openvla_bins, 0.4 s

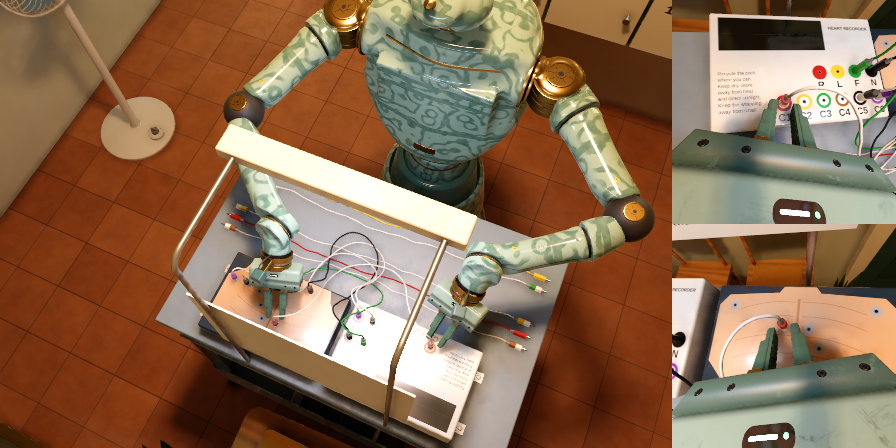R -136 198 1407, -6 91 40, -99 -11 11, 19. L 217 243 1344, -37 78 50, -76 -57 33, 19. Base. Camera 1429, -5 -42 -91

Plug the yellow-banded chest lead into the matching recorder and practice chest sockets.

120 57 116 165 96 111 45 162 86 103 141 177 134 45 128 128 128
